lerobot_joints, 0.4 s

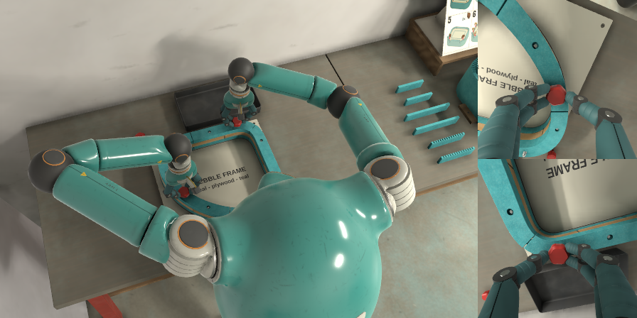R joints 77 29 -53 84 -111 101 166, 498 -46 98, 1 0 -100, 21 98 1, 23, tips 0 -20 145, 12 20 147, -12 20 146. L joints 99 71 -97 138 -96 68 -167, 309 185 99, 0 -1 -100, -27 96 -1, 22, tips 0 20 145, 12 -19 146, -12 -20 146. Torso joints 473. Base. Camera -313 289 1325, 47 -20 -86, -33 -94 4
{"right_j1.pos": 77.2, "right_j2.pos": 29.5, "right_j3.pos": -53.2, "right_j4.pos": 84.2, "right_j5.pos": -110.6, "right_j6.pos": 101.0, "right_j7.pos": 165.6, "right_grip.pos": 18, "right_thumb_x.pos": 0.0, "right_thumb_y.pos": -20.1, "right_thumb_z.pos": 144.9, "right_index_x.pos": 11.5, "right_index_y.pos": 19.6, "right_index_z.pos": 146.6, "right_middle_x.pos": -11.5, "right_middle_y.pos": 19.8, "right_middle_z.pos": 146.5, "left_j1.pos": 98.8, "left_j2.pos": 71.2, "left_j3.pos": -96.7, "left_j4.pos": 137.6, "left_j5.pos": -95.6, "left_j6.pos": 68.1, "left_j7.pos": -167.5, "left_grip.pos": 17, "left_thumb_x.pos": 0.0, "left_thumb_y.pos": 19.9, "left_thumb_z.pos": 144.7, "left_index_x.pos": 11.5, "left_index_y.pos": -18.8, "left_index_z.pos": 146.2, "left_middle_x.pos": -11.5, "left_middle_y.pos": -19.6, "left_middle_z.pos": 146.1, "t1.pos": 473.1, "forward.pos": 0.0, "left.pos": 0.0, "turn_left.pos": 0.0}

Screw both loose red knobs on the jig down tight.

{"right_j1.pos": 78.5, "right_j2.pos": 30.6, "right_j3.pos": -55.8, "right_j4.pos": 83.9, "right_j5.pos": -108.3, "right_j6.pos": 99.1, "right_j7.pos": 141.2, "right_grip.pos": 25, "right_thumb_x.pos": 0.0, "right_thumb_y.pos": -24.8, "right_thumb_z.pos": 144.9, "right_index_x.pos": 11.5, "right_index_y.pos": 24.2, "right_index_z.pos": 146.9, "right_middle_x.pos": -11.5, "right_middle_y.pos": 24.7, "right_middle_z.pos": 146.7, "left_j1.pos": 98.8, "left_j2.pos": 71.0, "left_j3.pos": -96.9, "left_j4.pos": 137.6, "left_j5.pos": -95.8, "left_j6.pos": 68.0, "left_j7.pos": -143.7, "left_grip.pos": 24, "left_thumb_x.pos": 0.0, "left_thumb_y.pos": 24.9, "left_thumb_z.pos": 144.9, "left_index_x.pos": 11.5, "left_index_y.pos": -23.5, "left_index_z.pos": 146.5, "left_middle_x.pos": -11.5, "left_middle_y.pos": -24.1, "left_middle_z.pos": 146.4, "t1.pos": 473.4, "forward.pos": 0.0, "left.pos": 0.2, "turn_left.pos": 0.0}
